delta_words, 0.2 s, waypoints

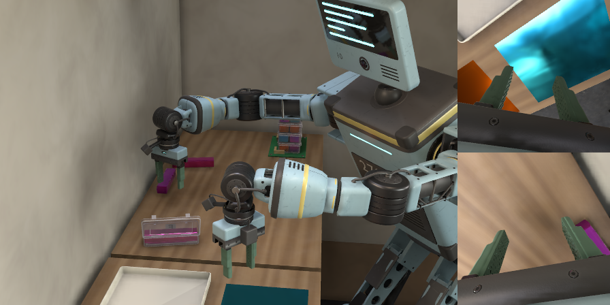R -186 871 1957, 1 100 1, -82 0 58, 73. L 22 791 1310, 1 100 0, 79 -1 61, 55. Base. Camera 950, 0 37 93, 100 0 0

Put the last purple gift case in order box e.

R left 6 down 1 away 84 ccw 17 L tipaway 0 B500500500
